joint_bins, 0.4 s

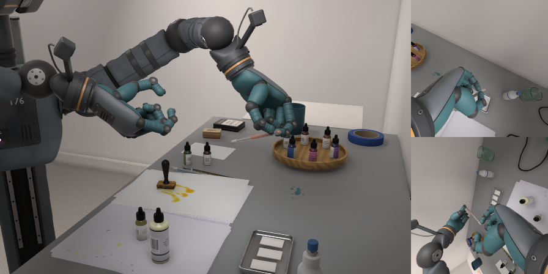R joints 107 4 -89 88 -91 26 -27, 408 280 293, -20 98 9, 65 20 -74, 15, tips 18 26 106, 17 68 108, 7 43 74, -10 40 66, -21 39 59. L joints -16 121 22 89 91 -68 121, 507 435 232, 60 -27 -76, -3 -95 31, 0, tips 21 -37 107, 19 -55 107, 7 -43 65, -10 -40 58, -21 -38 54. Torso joints 544. Camera 1082 43 470, -86 39 -33, 41 91 0

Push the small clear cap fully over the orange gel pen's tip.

127 135 129 134 130 129 125 39 128 128 128 128 128 128 128 128 128 128 128 128 128 128 128 103 129 110 102 117 125 102 0 128 128 128 128 128 128 128 128 128 128 128 128 128 128 128 128
